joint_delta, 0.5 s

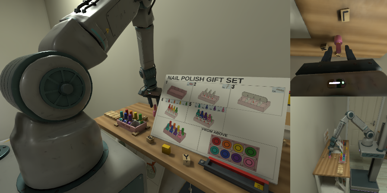R joints -10 44 18 106 -50 20 55, 584 213 67, 30 6 -95, -20 98 0, 42. Torso joints 605. Base. Camera 19 -290 341, 67 69 -27, 71 -70 -6

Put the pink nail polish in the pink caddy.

R505495507500505506495458 B500500500
